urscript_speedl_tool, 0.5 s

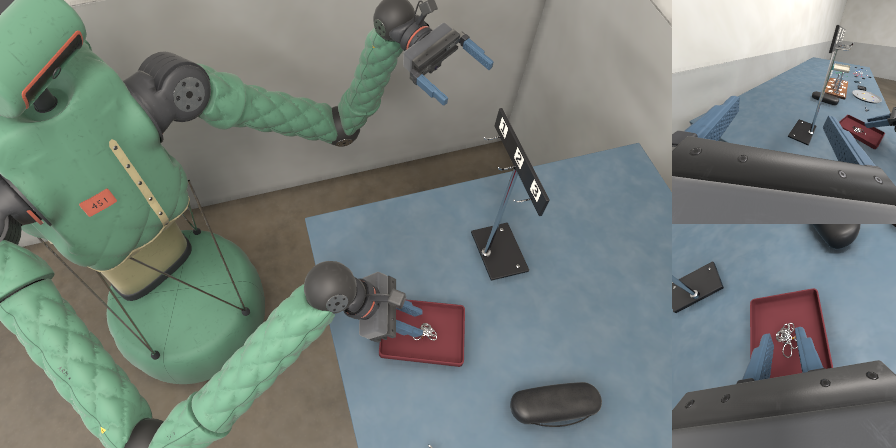R 87 994 375, 71 70 -4, -6 0 -100, 30. L 204 806 800, 62 11 -77, -78 14 -61, 110. Camera 1056, -5 86 51, 100 6 0

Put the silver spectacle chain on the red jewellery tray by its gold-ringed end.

speedl(in_tool([0.073, -0.001, -0.169, 0.00, 0.02, 0.00]), a=5) # right
rq_move(185) # right
speedl(in_tool([0.000, 0.000, 0.000, 0.00, 0.00, 0.00]), a=5) # left
rq_move(0) # left
